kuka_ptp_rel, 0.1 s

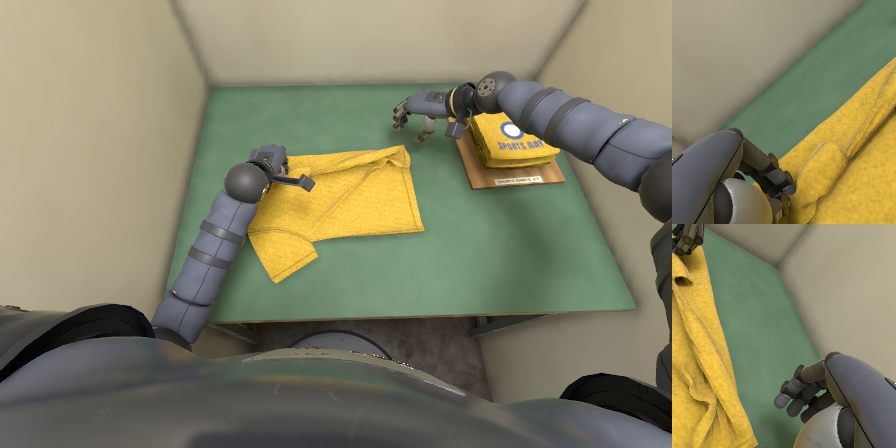R joints 72 29 -94 62 115 -33 -50, 664 -97 859, 11 13 -99, 47 87 16, 36, tips 15 21 124, 21 72 125, 4 72 125, -13 73 122, -27 74 110. L joints 2 12 -13 110 -5 -62 23, 530 198 809, 20 1 -98, -98 -7 -20, 0, tips 11 -51 120, 21 -55 126, 4 -58 126, -12 -50 122, -28 -52 109. Torso joints 724. Base. Head 8 63. Camera 113 8 1415, 45 6 -89, 13 -99 0

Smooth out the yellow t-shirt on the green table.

R: PTP_REL {A1 -1.55, A2 -0.56, A3 2.99, A4 -2.29, A5 1.95, A6 -3.13, A7 -6.76}
R: GRIP(36.0)
